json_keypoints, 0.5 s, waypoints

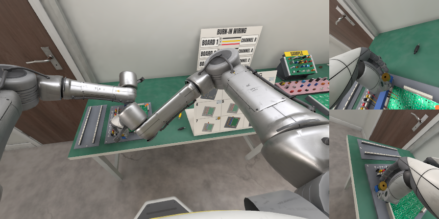R 486 143 44, 0 -2 -100, 69 72 -1, 26, tips 15 30 134, 26 72 135, 7 73 135, -11 45 61. L 707 144 48, 0 -1 -100, -69 -72 1, 26, tips 15 -29 134, 26 -72 135, 7 -72 135, -11 -45 62. Base. Camera 134 -12 594, 65 -10 -75, -15 -99 0
{"right": {"points": [485.7, 144.8, 164.4, 470.2, 126.0, 44.6, 502.0, 159.3, 44.1], "thumb": [15.2, 30.1, 133.8], "index": [25.8, 72.2, 135.3], "middle": [7.0, 72.6, 135.3], "ring": [-10.9, 44.9, 60.8]}, "left": {"points": [707.3, 145.2, 167.6, 691.3, 126.9, 47.9, 723.3, 160.4, 47.4], "thumb": [15.0, -29.3, 134.4], "index": [25.7, -71.9, 135.2], "middle": [6.6, -71.9, 134.9], "ring": [-10.8, -44.8, 61.6]}, "base": [0.0, 0.0, 0.000]}

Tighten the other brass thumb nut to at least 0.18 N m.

{"right": {"points": [486.6, 143.5, 167.0, 489.7, 131.1, 47.0, 483.8, 155.9, 47.0], "thumb": [15.6, 38.1, 132.6], "index": [24.9, 66.8, 134.5], "middle": [6.9, 65.2, 133.7], "ring": [-10.8, 43.1, 69.0]}, "left": {"points": [706.6, 143.7, 166.9, 709.7, 131.4, 46.9, 703.7, 156.2, 46.9], "thumb": [16.4, -39.7, 132.4], "index": [24.8, -66.4, 134.3], "middle": [6.6, -66.6, 133.7], "ring": [-10.8, -43.4, 69.4]}, "base": [0.0, 0.1, 0.000]}
